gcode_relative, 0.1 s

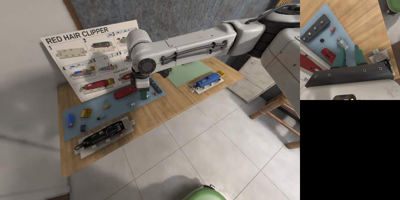R 788 47 921, 0 1 -100, -93 37 1, 30. Base. Head -28 54. Camera 506 161 1298, 51 -27 -81, -47 -88 0

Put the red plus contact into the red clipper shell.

G91 G1 X4.7 Y-20.6 Z-3.1 A0.1 B-0.1 C5.3 S29.9
